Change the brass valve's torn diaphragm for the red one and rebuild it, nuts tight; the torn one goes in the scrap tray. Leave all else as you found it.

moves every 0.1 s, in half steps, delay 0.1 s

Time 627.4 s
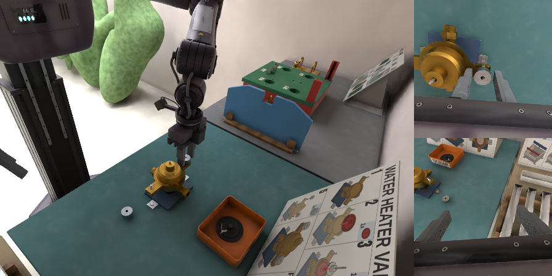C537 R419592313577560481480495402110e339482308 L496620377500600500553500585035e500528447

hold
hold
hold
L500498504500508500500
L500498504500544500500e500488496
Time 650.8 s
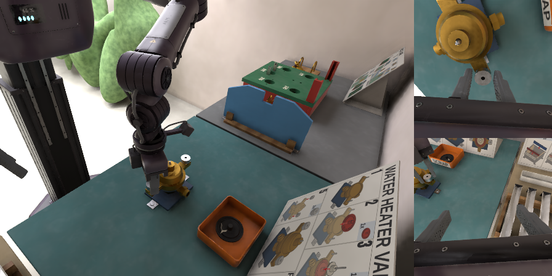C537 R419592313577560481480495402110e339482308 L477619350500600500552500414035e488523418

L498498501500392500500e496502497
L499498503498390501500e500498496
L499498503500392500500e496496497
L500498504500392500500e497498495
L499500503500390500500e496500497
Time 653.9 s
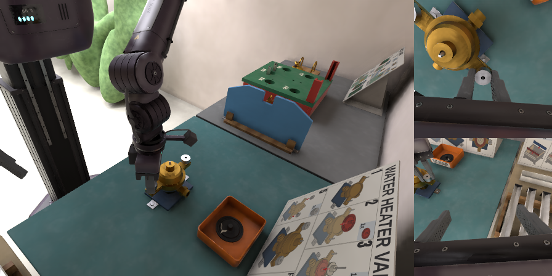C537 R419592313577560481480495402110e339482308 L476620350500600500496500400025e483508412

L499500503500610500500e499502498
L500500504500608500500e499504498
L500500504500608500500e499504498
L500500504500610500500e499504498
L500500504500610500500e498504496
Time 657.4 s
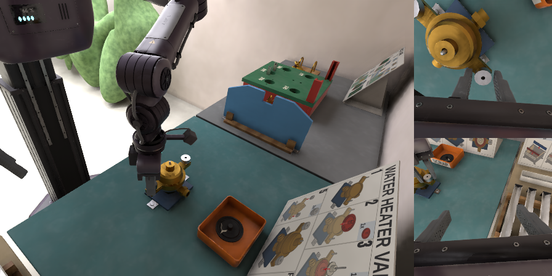C537 R419592313577560481480495402110e339482308 L477620350500600500523500403035e488523418

L499498503500390500500e497500499
L497500504500392500500e497502499
L499498503500392500500e497502499
L499498503500390500500e497504495
L499498503500390500500e497502499
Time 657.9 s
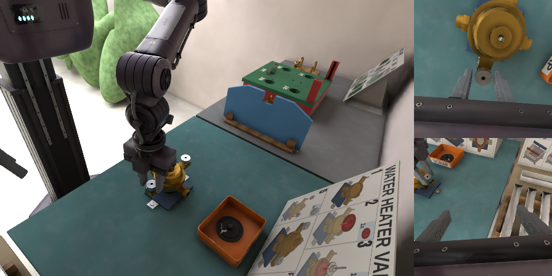C537 R419592313577560481480495402110e339482308 L476620350500600500596500471035e488523418

L499498503498390501500e500500500
L499498503498392501500
L499500503500398500500e498518501
L502500504500438500500
L499498503500480500500
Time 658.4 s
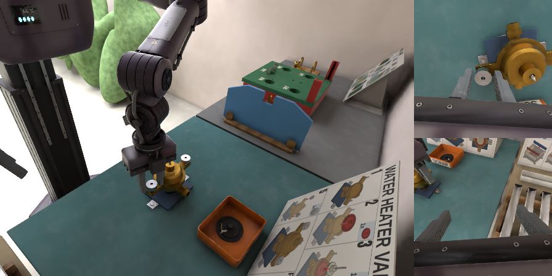C537 R419592313577560481480495402110e339481308 L476620350500600499574500567035e488525418

hold
L499498503500500500465
hold
hold
hold
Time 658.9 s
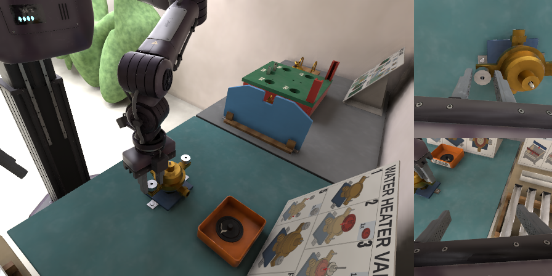C537 R419592313577560481480495402110e339482308 L477620350500600500568500573035e488526418

hold
hold
L499498503500508500500
L499498503500546500500
L499498503500588500500
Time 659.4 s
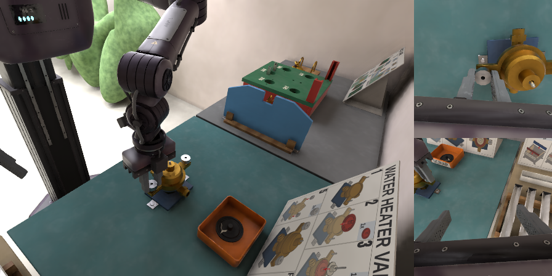C537 R419592313577560481480495402110e339482308 L476620350500600500573500568025e488526418

L499500503500606500500e494474488
Re496504500 L499500503500610500500
L499500503500610500500
L499500503500610500500
L499500503500608500500
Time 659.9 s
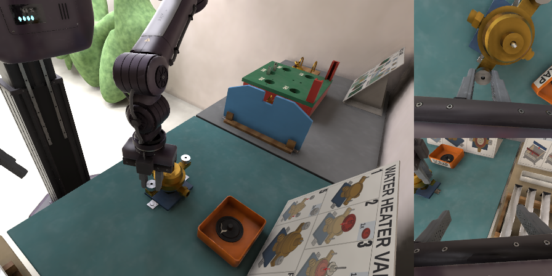C537 R419592313578560481480495402110e339482308 L476620350500600500597500474025e487518416

L499500503500608500500e486466485
L499500503500610500500
L499500503500610500500
L499500503500608500500
L499500503500608500500e492488493
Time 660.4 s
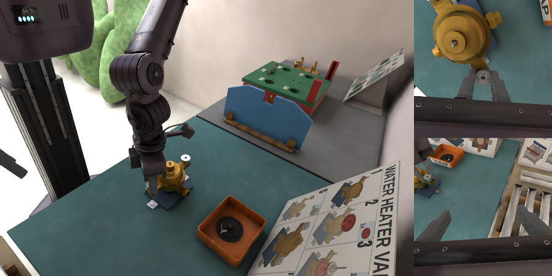C537 R419592313577560481480495402110e339482308 L476620350500600500526500404025e484510413

L499500503500610500500e495496496
L500500504500610500500e499502498
L500500504500610500500e499504498
L500500504500608500500e499504498
L500500504500610500500e499504498
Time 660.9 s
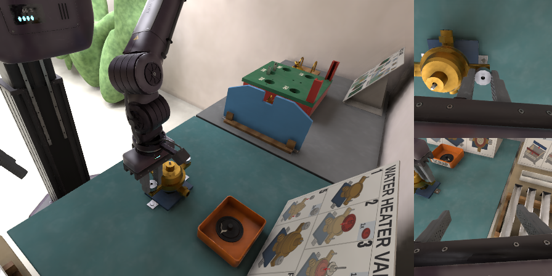C537 R419592313577560481480495402110e339482308 L476620350500600500430500429025e482508412

L500500504500610500500e499504498
L500500504500610500500e499504498
L500500504500608500500e499502498
L500500504500608500500e498506496
L500500504500610500500e499504498
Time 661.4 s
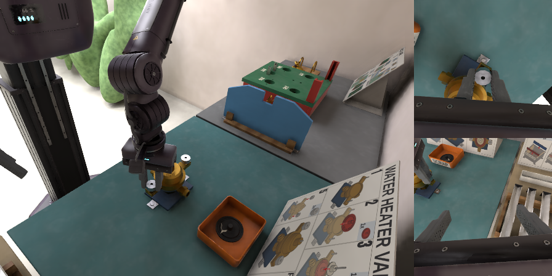C537 R419592313577560481480495402110e339482308 L476620350500600500403500525025e482508412

L500500504500608500500e499504498
L500500504500610500500e499502498
L500500504500610500500
L500500504500602500510
L500500504500562500500
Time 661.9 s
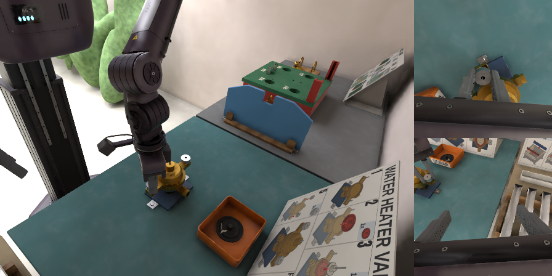C537 R419592313577560481480495402110e339482308 L476620350500600500473500596025e482506412

L500500504500522500500
hold
hold
hold
hold
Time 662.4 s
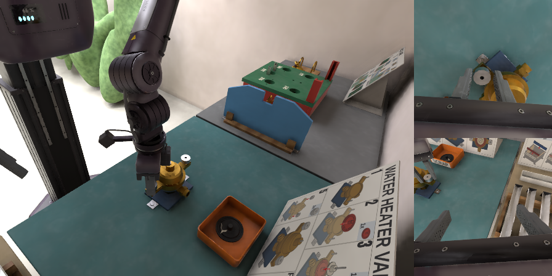C537 R419592313577560481480495402110e339482308 L477620350500600500491500600035e480504411

hold
L499498503500452500500
L499498503500406500500
L501498502500392500500
L501500502500392500500
L499500503500392500500
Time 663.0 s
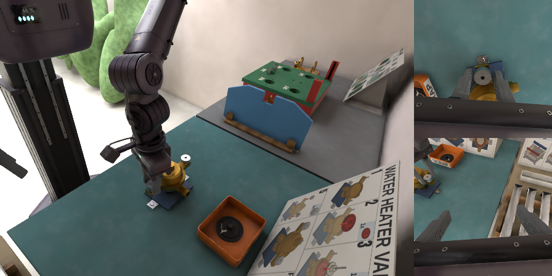C537 R419592313577560481480495402110e339482308 L476620350500600500432500573035e483509413

L499498503500390500500
L499498503499390498500
L499498503499392498500
L499498503500392500500
L499500503500390500500
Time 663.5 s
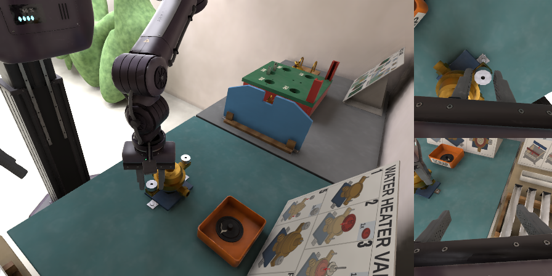C537 R419592313577560481480495402110e339482308 L476620350500600500403500478035e487518416

L499500503500390500500e501524506
L499498503498390501500e502510504
L499498503500392500500e497500499
L497498504500392500500e497500495
L499498503500390500500e498502496
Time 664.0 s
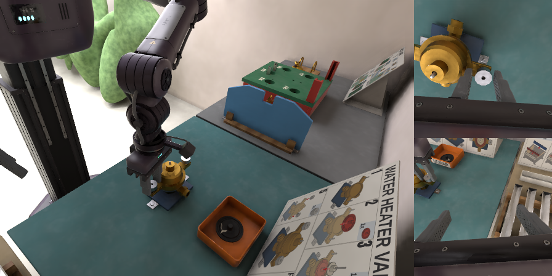C537 R419592313577560481480495402110e339482308 L476620350500600500471500404035e488523418

L499498503500390500500e497498495
L499498503500392500500e497502495
L499498503500392500500e497502495
L500500504500390500500e498504496
L499500503500390500500e497502499
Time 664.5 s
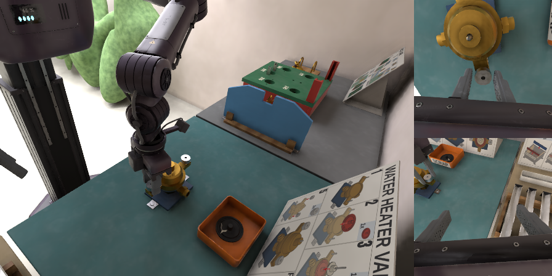C537 R419592313577560481480495402110e339482308 L476620350500600500568500427035e488523418

L499500503500390500500e496498497
L499498503500392500500e497502499
L499496503500392500500e497502499
L500498504500390500500e498506496
L499500503500390500500e497504499
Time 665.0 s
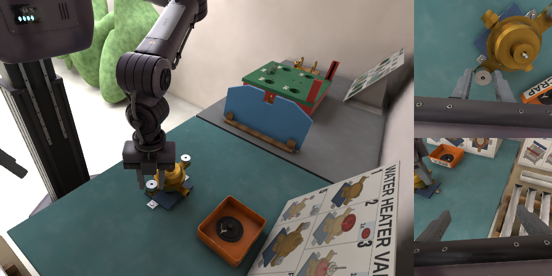C537 R419592313577560481480495402110e339482308 L476620350500600500597500522035e488523418

L499500503498398501500
L501498502498438501500
L500498504500480500500
L499498503
L498498501500500500465e495494496
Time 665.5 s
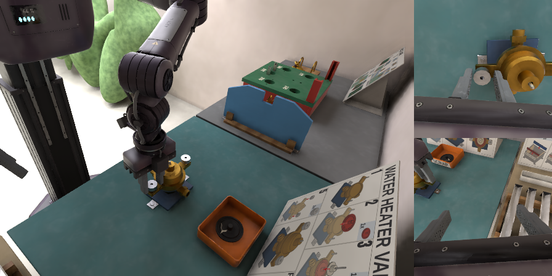C537 R419592313577560481480495402110e339482308 L477620350500600500568500573035e488526419

hold
hold
hold
hold
hold
L500500504500508500500
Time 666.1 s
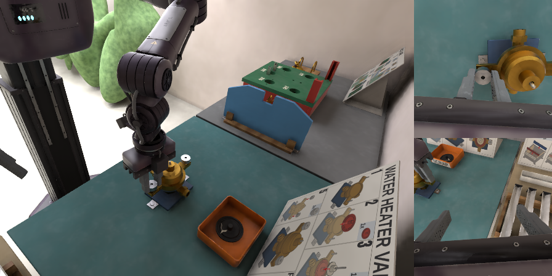C537 R419592313577560481480495402110e339482308 L476620350500600500568500573025e488525418

L500500504500544500500
L500500504500584500500
L500500504500602500500e494472488
L500500504500604500500
L500500504500604500500
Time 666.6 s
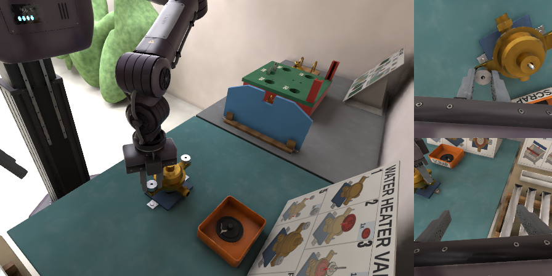C537 R419592313577560481480495402110e339482308 L476620350500600500596500529025e488521417

L500500504500606500500e488470486
L500500504500606500500
L500500504500604500500
L500500504500604500500e483468484
L500500504500604500500
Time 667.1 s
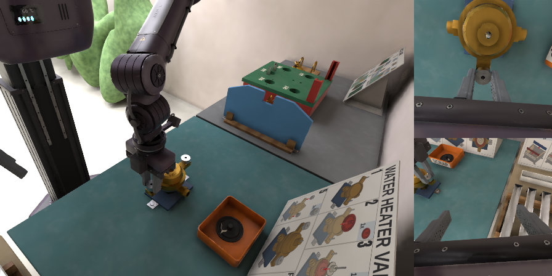C537 R419592313577560481480495402110e339482308 L476620350500600500576500435025e485513414

L500500504499604498500e491488491
L500500504499604498500e498502496
L500500504500604500500e495498494
L500500504500604500500e495500496
L500500504500604500500e499504498
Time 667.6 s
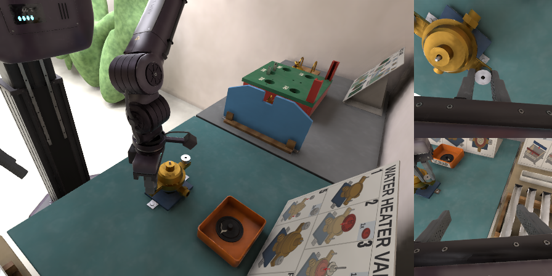C537 R419592313577560481480495402110e339482308 L476620350500600500486500401025e483508412

L500500504500604500500e498506496
L500500504500604500500e499502498
L500500504500604500500e499504498
L499500503500604500500e499504498
L499500503500604500500e499504498
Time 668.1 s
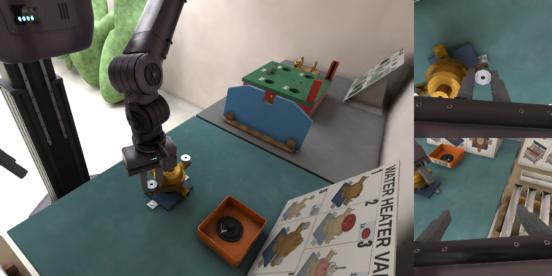C537 R419592313577560481480495402110e339482308 L476620350500600500409500458025e483508412

L499500503500604500500e495498496
L499500503500604500500e495500494
L499500503500606500500e499504498
L499500503500606500500e499504498
L499500503500604500500e498504496
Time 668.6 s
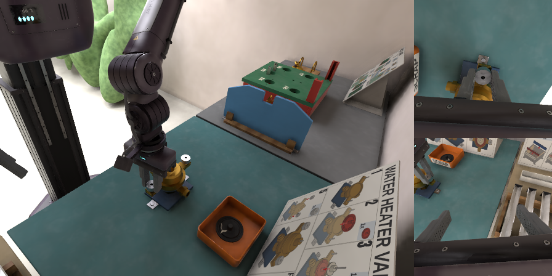C537 R419592313577560481480495402110e339482308 L476620350500600500416500554025e483508412

L499500503500598500500e499502498
L499500503500560500500
L499500503500522500500
hold
hold
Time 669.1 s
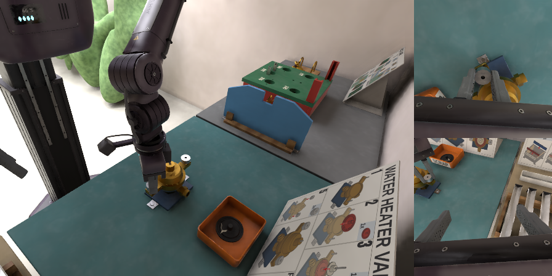C537 R419592313577560481480495402110e339482308 L477620350500600500465500594025e482508412

L499500503500504500513
hold
hold
hold
hold
hold
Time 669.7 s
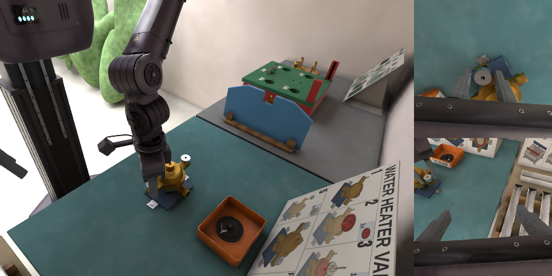C537 R419592313577560481480495402110e339482308 L476620350500600500467500594038e482508412

L500476504
L500452504500500500540
L499440503498498501540
L498440505496496502540
L493440517492486502540
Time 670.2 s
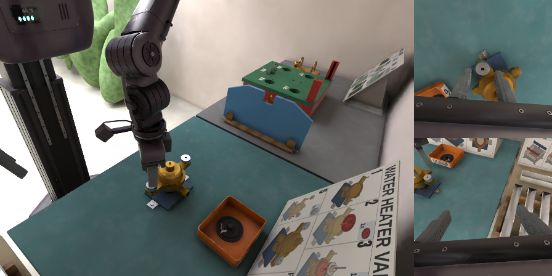C537 R419592313577560481480495402110e339482308 L476610350500600499466501594041e483502414

L488444529487474502540
L482450540486468503540
L480456548486468503533
L478462554485470501500
L476466555484470499500
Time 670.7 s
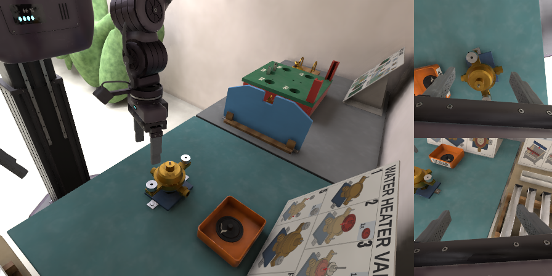C537 R419592313577560481480495402110e339482308 L472596359500599487443511582098e491495431

L474470556484468499500
L474470556486468498500
L474472556486470498500
L474478556485470497500
L478492549487472496500
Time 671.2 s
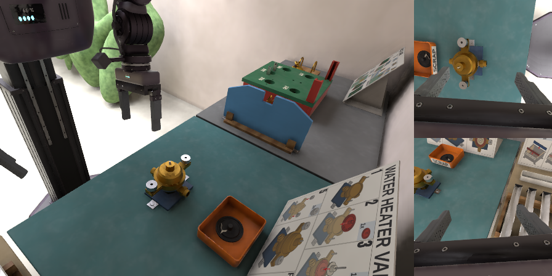C537 R419592313577560481480495402110e339482308 L465588374508596473422523559110e495492449

L482504540489478496500
L491506522495488498500
L497502508
hold
hold
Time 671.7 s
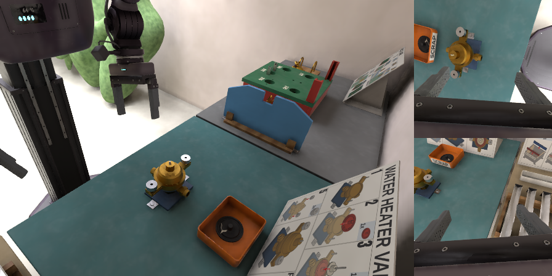C537 R419592313577560481480495402110e339482308 L463589381514594468416528546110e496492454

hold
hold
hold
hold
hold
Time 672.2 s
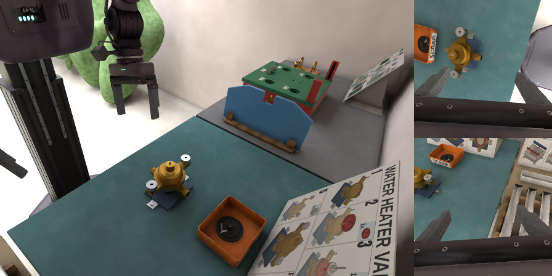C537 R419592313577560481480495402110e339482308 L462589381514594468416528546110e496492454

hold
hold
hold
hold
hold
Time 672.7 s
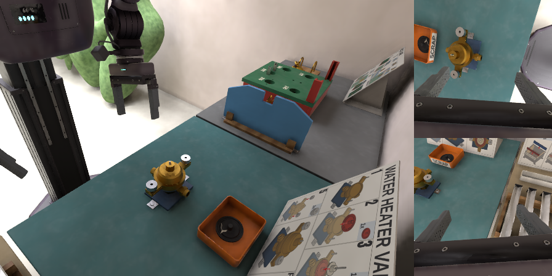C537 R419592313577560481480495402110e339482308 L462589381514594468416528546110e496492454

done
